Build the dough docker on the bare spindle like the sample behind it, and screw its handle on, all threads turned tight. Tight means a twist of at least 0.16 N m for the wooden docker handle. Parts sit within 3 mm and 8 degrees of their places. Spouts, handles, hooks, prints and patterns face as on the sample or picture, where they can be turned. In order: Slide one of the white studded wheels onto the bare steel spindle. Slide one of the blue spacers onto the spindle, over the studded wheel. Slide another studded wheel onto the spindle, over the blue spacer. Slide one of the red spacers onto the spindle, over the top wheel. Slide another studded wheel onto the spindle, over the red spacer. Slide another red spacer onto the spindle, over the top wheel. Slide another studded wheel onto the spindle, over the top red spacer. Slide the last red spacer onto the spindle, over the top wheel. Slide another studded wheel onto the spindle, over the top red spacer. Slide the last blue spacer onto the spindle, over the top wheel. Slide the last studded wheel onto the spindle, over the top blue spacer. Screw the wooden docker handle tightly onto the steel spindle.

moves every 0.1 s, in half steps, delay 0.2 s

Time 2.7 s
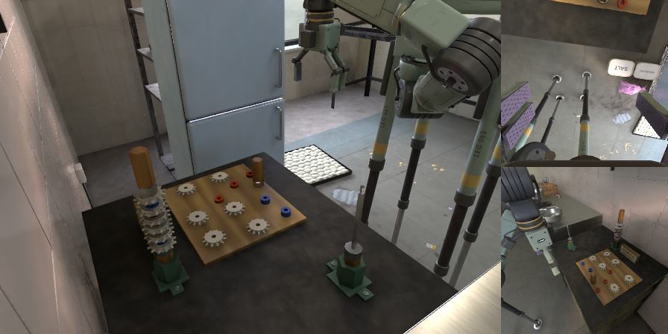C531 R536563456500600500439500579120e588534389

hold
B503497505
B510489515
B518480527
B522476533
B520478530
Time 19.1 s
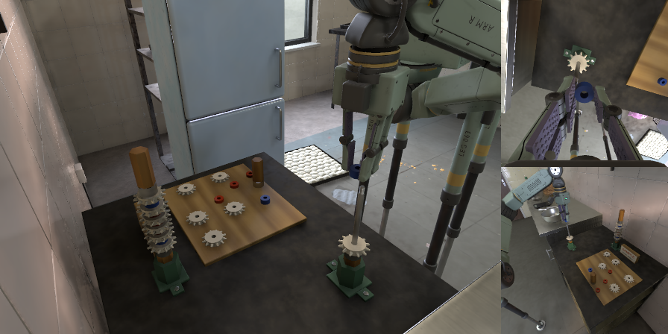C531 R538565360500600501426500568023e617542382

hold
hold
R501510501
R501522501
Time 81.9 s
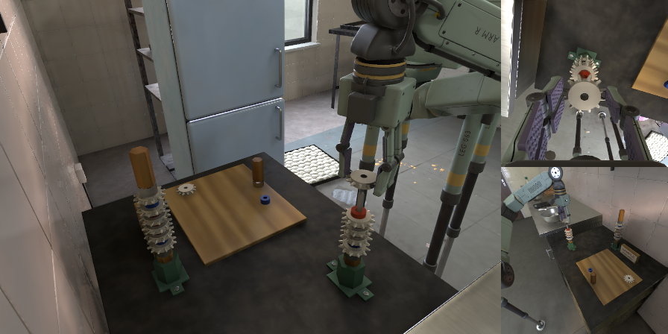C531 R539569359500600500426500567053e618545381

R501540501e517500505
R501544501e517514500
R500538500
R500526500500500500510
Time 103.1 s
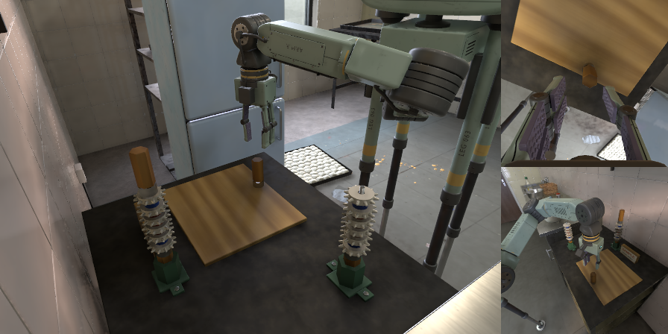C531 R497592440501600499418501557048e567544385

R500516500
R500504500
hold
hold
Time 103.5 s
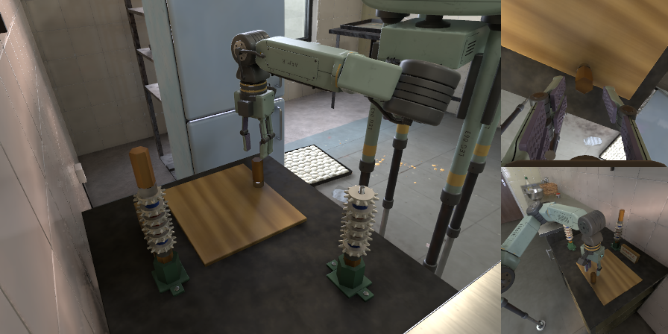C531 R497597441500600500418500558048e567546384

R500508500
R500518500500498500500
R499534499
R499544499500498500500
R500550500
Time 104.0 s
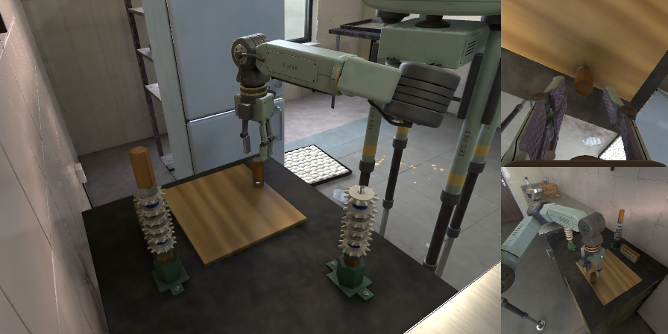C531 R496601441500600500418500557048e566548384

R500548500
R501536501
R500524500500500500470
R500512500
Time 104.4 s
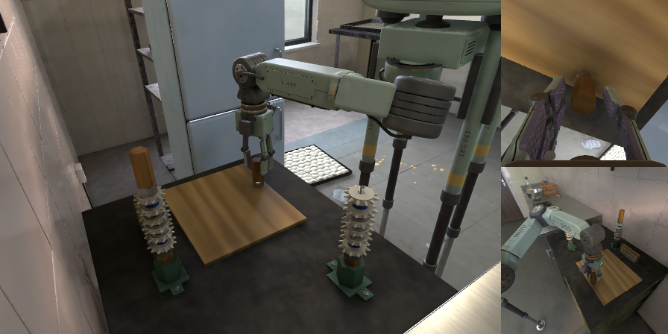C531 R497611441500600500417500556048e566552382

R500506500
hold
hold
hold
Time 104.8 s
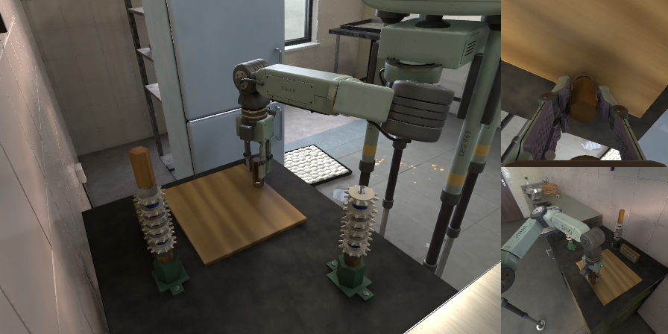C531 R497612441500600500417500556026e565553382

R500488500
R501472499
R503446494
R507426487500498500500
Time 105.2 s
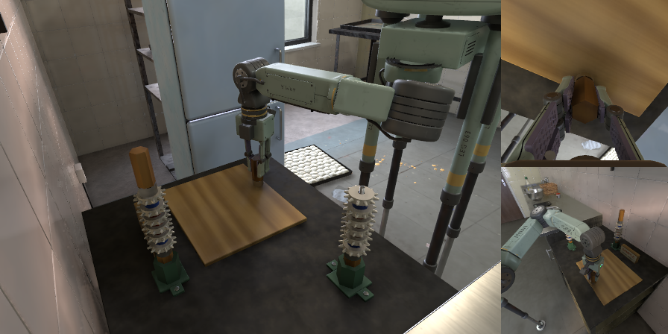C531 R497610441500600500417500556026e566552382

R513414471500496500500
R523414456500494500500
R531422438500492500500
R536432430500490500500
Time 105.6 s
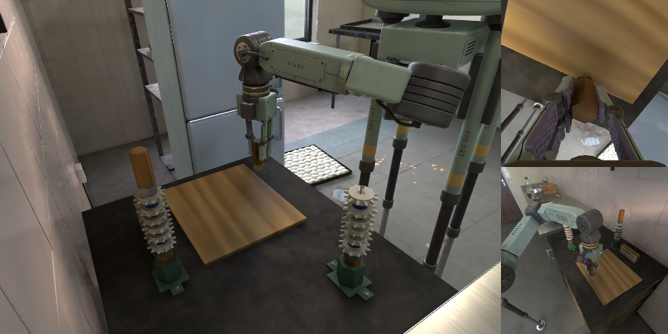C531 R500592435500600500416500554026e573545383

R540442423499488499500
R542448418499488499500
R542450415499490499500
R543452417500490500500
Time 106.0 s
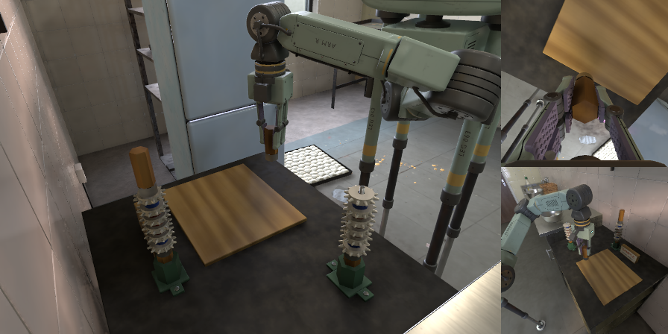C531 R508579418499600500412499547026e587543380

R543452417500488500500e557490501
R544450415499488499500e551486504
R543450417499488499500e544488506
R543454417499488499500
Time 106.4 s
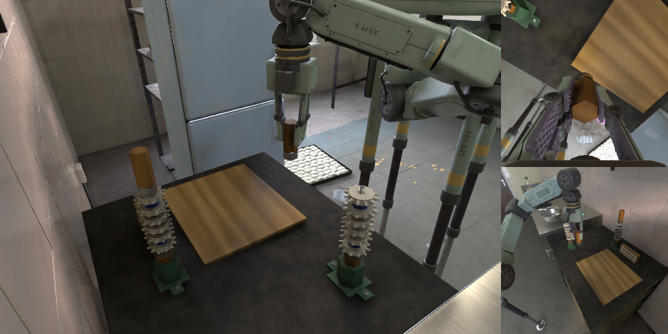C531 R518568400499600500408499540026e599541380

R543458414499488499500
R544462413499488499500e534486510
R544472410500488500500e539480515
R547482407500488500500e539482515
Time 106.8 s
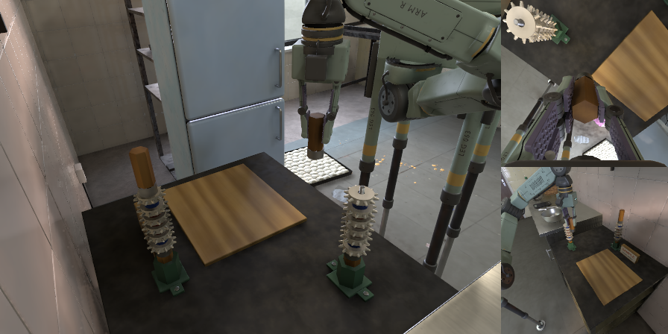C531 R527559382500600500405500531026e607539382

R543494414497490500500e530492509
R538506425497490500500e524502504
R528508447e516504501
R516506468499496499500
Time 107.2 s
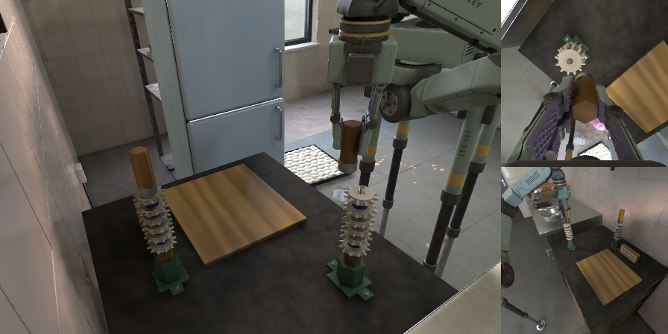C531 R537557363500600500403499523026e614538384

R507502484
hold
hold
hold
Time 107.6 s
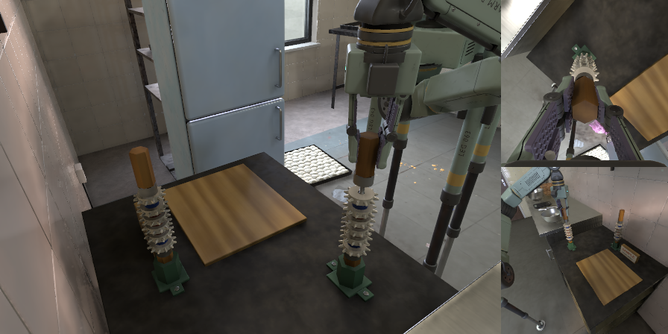C531 R539558358500600500402500522026e615538384

R499504501
R500508503
R501510501
R501510499
R500508500
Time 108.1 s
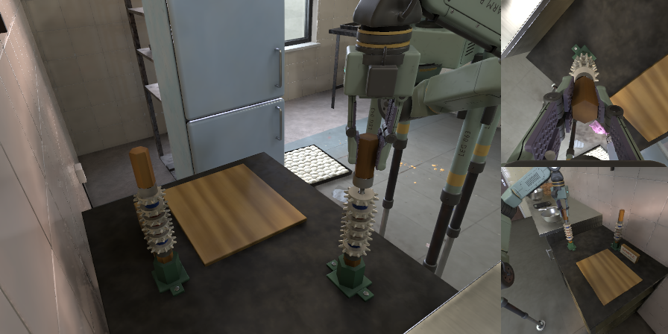C531 R539559359500600500402500522026e616539383

R500508500
hold
hold
hold
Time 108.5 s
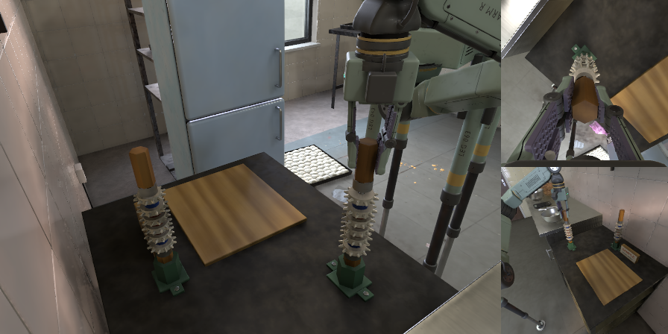C531 R539561359500600500402500522026e616540383

R500500500500474500500
R500500500500446500500
R500498500500422500500
R500498500500406500500
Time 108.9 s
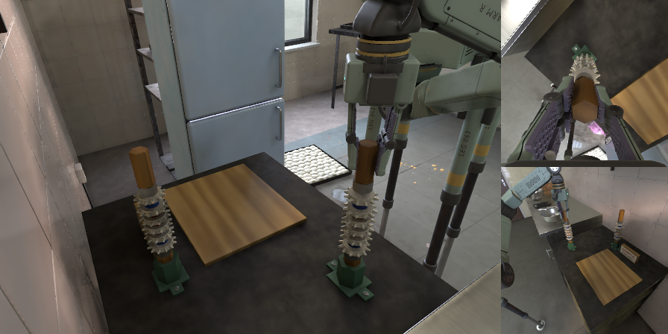C531 R539561359500600500400500509026e617538384

R500498500500400500500
R500498500500398500500e508464524
R500500500499396501500e507476515
R500500500499398501500e504492507
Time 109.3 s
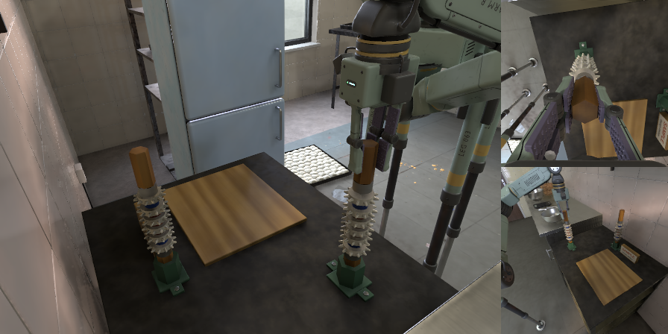C531 R539561359501600500418501443026e618532388

R500500500500396500500e500506497
R500498500501396501500
R500498500500398500500e501502499
R500498500500398500500
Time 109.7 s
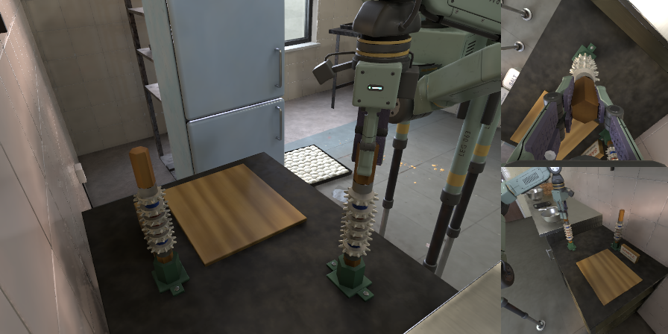C531 R539561359500600500481500402026e618530389

R499502499500400500500e499502499
R500500500500398500500e500504497
R500500500500398500500e498506496
R500498500500398500500e501498501
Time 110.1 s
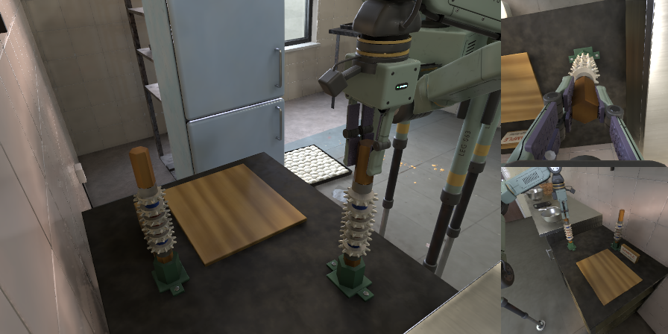C531 R539561359500600500554500416026e618531389

R500498500500398500500e500500500
R501498501500396500500e500496503
R500500500500398500500e500500500
R500500500500394500500e500504497
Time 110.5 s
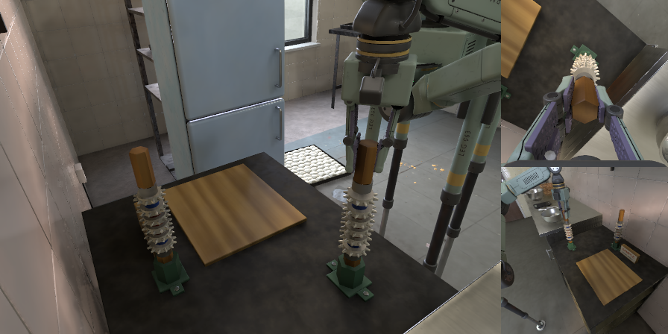C531 R539561359500600500597500477026e618531389

R500500500500396500500e499502499
R500500500500398500500e500500500
R500498500500396500500e500496503
R500500500500402500500e500498500
